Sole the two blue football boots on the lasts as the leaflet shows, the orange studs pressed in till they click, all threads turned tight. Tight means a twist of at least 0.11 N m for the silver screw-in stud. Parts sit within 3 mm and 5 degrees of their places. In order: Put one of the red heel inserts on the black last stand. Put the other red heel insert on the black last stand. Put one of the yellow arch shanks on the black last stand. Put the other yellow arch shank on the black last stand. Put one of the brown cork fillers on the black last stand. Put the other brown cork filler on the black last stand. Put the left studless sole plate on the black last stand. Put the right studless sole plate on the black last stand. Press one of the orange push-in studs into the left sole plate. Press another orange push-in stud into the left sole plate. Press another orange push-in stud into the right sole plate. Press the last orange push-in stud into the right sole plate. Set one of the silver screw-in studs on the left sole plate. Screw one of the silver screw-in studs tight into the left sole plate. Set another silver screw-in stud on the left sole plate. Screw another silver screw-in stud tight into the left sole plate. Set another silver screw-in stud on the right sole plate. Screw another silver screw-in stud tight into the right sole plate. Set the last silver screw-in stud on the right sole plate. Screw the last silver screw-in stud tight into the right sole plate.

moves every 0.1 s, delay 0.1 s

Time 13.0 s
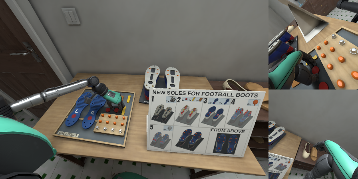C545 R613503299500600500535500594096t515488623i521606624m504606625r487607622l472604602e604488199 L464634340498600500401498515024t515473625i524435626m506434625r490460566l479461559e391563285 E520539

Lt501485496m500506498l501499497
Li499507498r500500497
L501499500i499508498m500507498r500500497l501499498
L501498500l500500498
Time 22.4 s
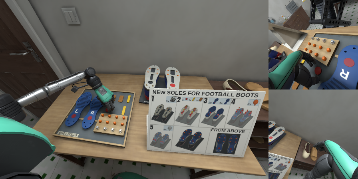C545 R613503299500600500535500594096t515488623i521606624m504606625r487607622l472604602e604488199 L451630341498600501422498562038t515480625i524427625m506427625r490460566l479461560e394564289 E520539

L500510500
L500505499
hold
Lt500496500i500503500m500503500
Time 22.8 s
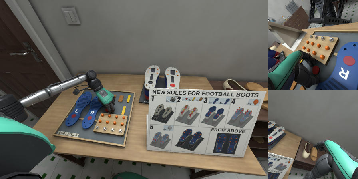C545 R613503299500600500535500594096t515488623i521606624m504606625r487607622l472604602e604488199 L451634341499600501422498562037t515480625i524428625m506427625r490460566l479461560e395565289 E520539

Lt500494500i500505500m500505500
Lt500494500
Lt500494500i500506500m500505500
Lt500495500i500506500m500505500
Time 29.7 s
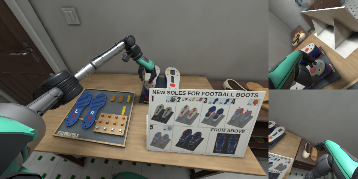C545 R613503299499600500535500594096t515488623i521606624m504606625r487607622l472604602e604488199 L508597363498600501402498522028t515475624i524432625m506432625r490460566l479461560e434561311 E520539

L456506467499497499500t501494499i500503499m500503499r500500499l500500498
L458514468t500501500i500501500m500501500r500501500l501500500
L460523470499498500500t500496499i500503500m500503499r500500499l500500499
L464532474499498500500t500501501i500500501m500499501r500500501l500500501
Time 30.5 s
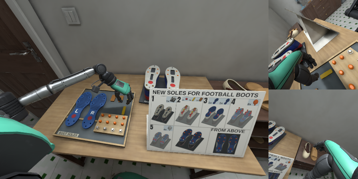C545 R613503299500600500535500594096t515488623i521606624m504606625r487607622l472604602e604488199 L478619340499600501401499515022t515471624i524435625m506435625r490460566l478461560e395564290 E520539

L495526496
L499514499
hold
hold
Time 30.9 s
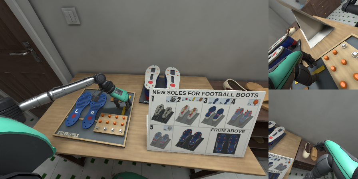C545 R613503299500600500535500594096t515488623i521606624m504606625r487607622l472604602e604488199 L475628339499600500401499515024t515472624i524434625m506434625r490460566l479461560e394566287 E520539

hold
L500508500500498500500
L501515500500497500500e502502501
L501515500
L500509501
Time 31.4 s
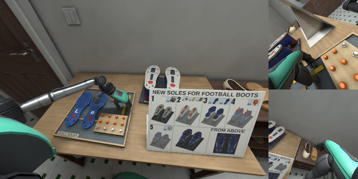C545 R613503299500600500535500594096t515488623i521606624m504606625r487607622l472604602e604488199 L476632339499600500401499513024t515472624i524434625m506434625r490460566l479461560e395567287 E520539

L500505500
hold
hold
Lt500498500i500502500m500503500
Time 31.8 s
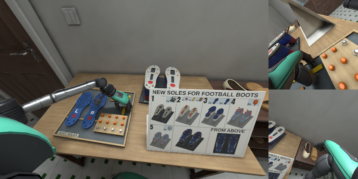C545 R613503299500600500535500594096t515488623i521606624m504606625r487607622l472604602e604488199 L476634339499600500401499512023t515472624i524434625m506434625r490460566l479461560e395567287 E520539

Lt500495500i500505500m500505500
L499501500
Lt500496500i500505500m500505500
L499501500500499501500t500496500i500506500m500505500
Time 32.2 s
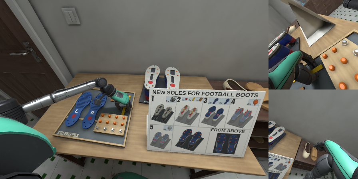C545 R613503299500600500535500594096t515488623i521606624m504606625r487607622l472604602e604488199 L476634339499600500401499512015t515468624i524438626m506438625r490460566l479461560e395567287 E520539

Lt500498500m500501500
Lt500501500i500507500m500499500
Lt500494499i499503499m500503499r500500499l500500499
Lt501488497i499505498m500506498r500500497l501500498
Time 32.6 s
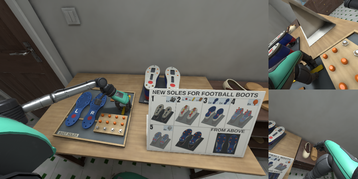C545 R613503299500600500535500594096t515488623i521606624m504606625r487607622l472604602e604488199 L476634339499600500401499511014t515469625i524441627m506439626r490460566l479461560e395567287 E520539

Lt502483495i498506497m500508497l501500497
Lr500500497
L499500500t502484495i499508498m499509497r500500497l501500497
L500499500i499508497r500500497
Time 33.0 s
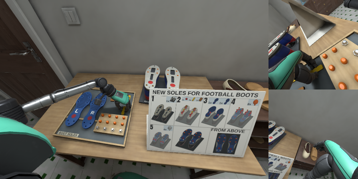C545 R613503299500600500535500594096t515488623i521606624m504606625r487607622l472604602e604488199 L476634339498600500401498511011t515466624i524441626m507440626r490460563l479461557e395567287 E520539

L500497500r500500497l500500498
L500497500r500500497l500500498
L500497500
L500496500t501488496r500499497l500499498
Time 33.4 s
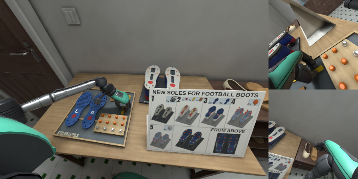C545 R613503299500600500535500594096t515488623i521606624m504606625r487607622l472604602e604488199 L476633339498600500401498511004t515463624i524445624m506444625r491460559l479461554e395567287 E520539

L500489500
L498482501
L491473505500497500500i499505499r499499499l500499499
L482467511500494500500
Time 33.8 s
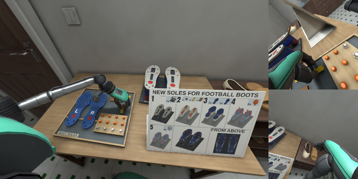C545 R613503299500600500535500594096t515488623i521606624m504606625r487607622l472604602e604488199 L475627339498600500401498511003t515463624i524445624m506444625r491459557l479460552e394565287 E520539

L472466518500491500500
L465468522500488500500t502487495i499506498m500506497r500499499l500499499
L461469525499486500500
L460469525499486500500
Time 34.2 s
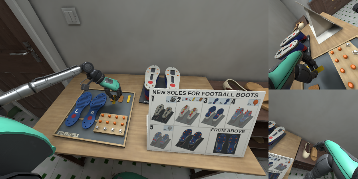C545 R613503299500600500535500594096t515488623i521606624m504606625r487607622l472604602e604488199 L462613347498600500400498496003t515463624i524445625m506444625r490458556l478459551e388557285 E520539

L460468525500487500500
L461468525500487500500
L462469525500487500500
L464472523500488500500
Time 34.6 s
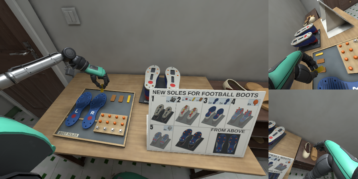C545 R613503299500600500535500594096t515488623i521606624m504606625r487607622l472604602e604488199 L445599358499600500403499476003t515463624i524446625m506445624r490458556l478458551e383548282 E520539

L472477518500490500500
L480484512500493501500
L490491506500496501500
L497497502
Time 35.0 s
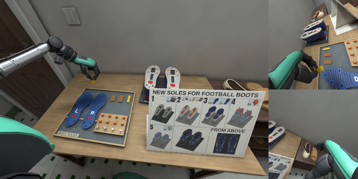C545 R613503299500600500535500594096t515488623i521606624m504606625r487607622l472604602e604488199 L434590365499600499407499464003t515463624i524446625m506445624r490458556l478458551e382545281 E520539

hold
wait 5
L500501500
hold
hold
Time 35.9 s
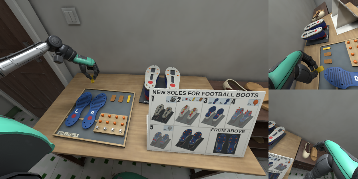C545 R613503299500600500535500594096t515488623i521606624m504606625r487607622l472604602e604488199 L434590365499600499407499463003t515463624i524446625m506445624r490458556l478458551e382545281 E520539

hold
L500499499 B500500496
B499499484
B497498468
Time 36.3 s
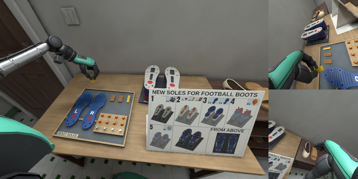C545 R613503299500600500535500594096t515488623i521606624m504606625r487607622l472604602e604488199 L434590365499600499407499463003t515463624i524446625m506445624r490458556l478458551e382545280 E520539

B495497454
B493497442
B492497434
B492497431
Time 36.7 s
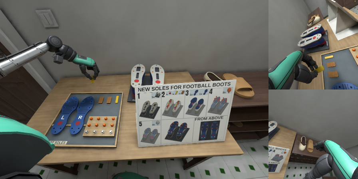C545 R613503299500600500535501594096t515488623i521606624m504606625r487607622l472604602e604488202 L434590365499600499407499463003t515463624i524446625m506445624r490458556l478458551e380545279 E520539

B493497433
B494497439
B495497450
B496498464
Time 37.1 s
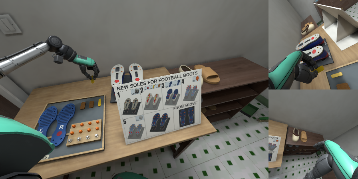C545 R613503299500600500535500594096t515488623i521606624m504606625r487607622l472604602e604488201 L434590365499600499407498463003t515463624i524446625m506445624r490458556l478458551e381545279 E520539

B498499480
B500500489
B501501483
B501501467
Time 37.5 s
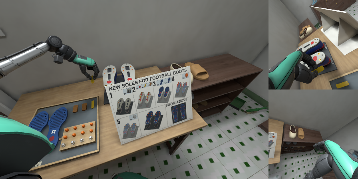C545 R613503299500600500535500594096t515488623i521606624m504606625r487607622l472604602e604488199 L434590365499600499407498463003t515463624i524446625m506445624r490458556l478458551e382545281 E520539

B502502453
B503502442
B503502435
B503502432
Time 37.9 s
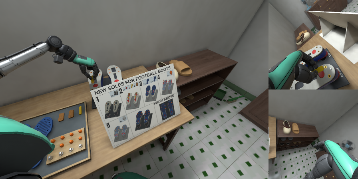C545 R613503299500600500535500594096t515488623i521606624m504606625r487607622l472604602e604488202 L434590365499600499407499463003t515463624i524446625m506445624r490458556l478458551e381545278 E520539

B503503434
B503503441
B502502453
B501501467
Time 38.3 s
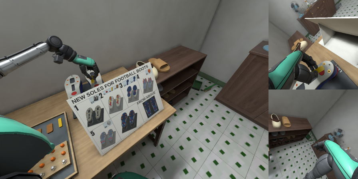C545 R613503299500600500535500594096t515488623i521606624m504606625r487607622l472604602e604488200 L434590365499600499407498463003t515463624i524446625m506445624r490458556l478458551e381545279 E520539

B501500484
hold
hold
hold
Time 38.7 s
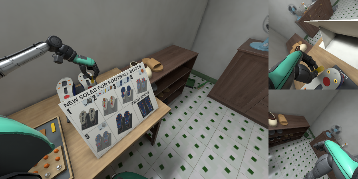C545 R613503299500600500535500594096t515488623i521606624m504606625r487607622l472604602e604488199 L434590365499600499407498463003t515463624i524446625m506445624r490458556l478458551e382545281 E520539

hold
hold
hold
L492504505499497502500
L483509512498494505500
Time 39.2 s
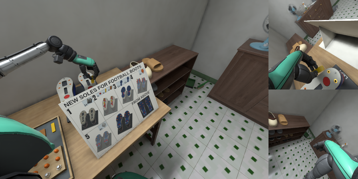C545 R613503299500600500535500594096t515488623i521606624m504606625r487607622l472604602e604488199 L434590365499600499407499463003t515463624i524446625m506445624r490458556l478458551e382545281 E520539

L475513517497491507500
L472515519496490508500
L478515515497492507500
L487513509499495505500
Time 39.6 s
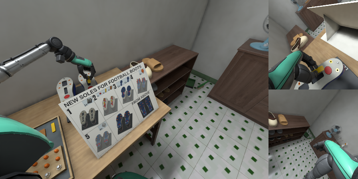C545 R613503299500600500535500594096t515488623i521606624m504606625r487607622l472604602e604488199 L424596371490599494413489453003t515463624i524446625m506445624r490458556l478458551e385549285 E520539

L494507503
hold
L500500500
hold
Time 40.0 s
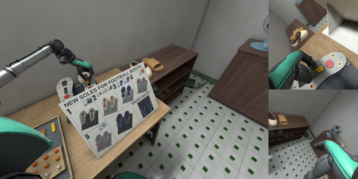C545 R613503299500600500535500594096t515488623i521606624m504606625r487607622l472604602e604488199 L420599373487599492415484449003t515463624i524446625m506445624r490458556l478458551e387550286 E520539

L500501501500499500500
L500504502499497500500
L501508503499495500500
L501508503500496500500
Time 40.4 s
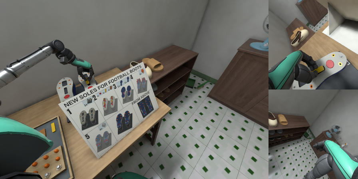C545 R613503299500600500535500594096t515488623i521606624m504606625r487607622l472604602e604488199 L420600374487599491416484447003t515463624i524446625m506445624r490458556l478458551e387551286 E520539

L500506501
L500503499
L500501498
L499500498
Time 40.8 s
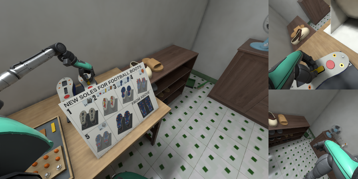C545 R613503299500600500535500594096t515488623i521606624m504606625r487607622l472604602e604488199 L421603374487599491418484444003t515463624i524446625m506445624r490458556l478458551e387552286 E520539

L498500499
L498500499
Lt501487496r500499500
Lt501492498i499501499m500502499r500500501l500501501
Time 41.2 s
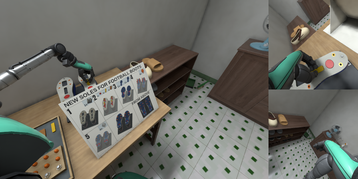C545 R613503299500600500535500594096t515488623i521606624m504606625r487607622l472604602e604488199 L420603374487599491418484444003t515463624i524446625m506445624r490458556l478458551e387551286 E520539

Lt500502500i500494500m500495500r500501506l500501503
Lt500509501i501489501m500490501l501503506
Lt500511501i501489501m500489501r500502508l501502507
L500500500t500508501i500493501m500493501r500501505
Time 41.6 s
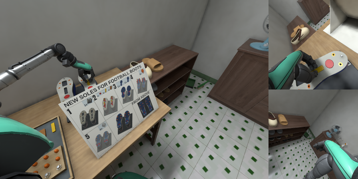C545 R613503299500600500535500594096t515488623i521606624m504606625r487607622l472604602e604488199 L420603374487599491418484444009t515465624i524441625m506440625r490459561l478460554e387551286 E520539

Li499495500r500501503
Lr500500502l500500501
Li500497500r500500501l500500501
hold
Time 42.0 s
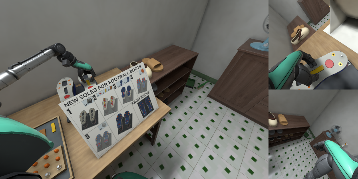C545 R613503299500600500535500594096t515488623i521606624m504606625r487607622l472604602e604488199 L420603374487599491418484444024t515473625i523434625m506434625r490460566l479461559e387551286 E520539

L500500500
L500495500i500498501
L501490501
L501487501i501500500
L501489500i500502500
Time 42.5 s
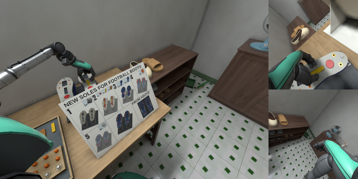C545 R613503299500600500535500594096t515488623i521606624m504606625r487607622l472604602e604488199 L420601374487599491418484444025t515473625i523432626m506433625r490460566l479461560e387551286 E520539

L500493500
hold
hold
hold
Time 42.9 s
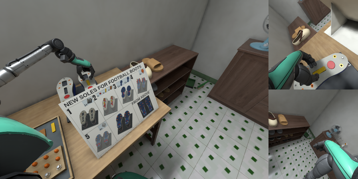C545 R613503299500600500535500594096t515488623i521606624m504606625r487607622l472604602e604488199 L420598374487599491418484444024t515473625i523434626m506433625r490460566l479461560e387550286 E520539

Le499496500
Le498491500
Le498489501
L500500500e498488500
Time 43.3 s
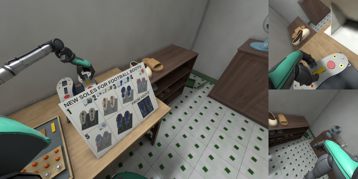C545 R613503299500600500535500594096t515488623i521606624m504606625r487607622l472604602e604488199 L421598374487599491418484445024t515473625i523434626m506433625r490460566l479461560e386548286 E520539

Le498489499
Le499491501
Le499491500
Le499490500
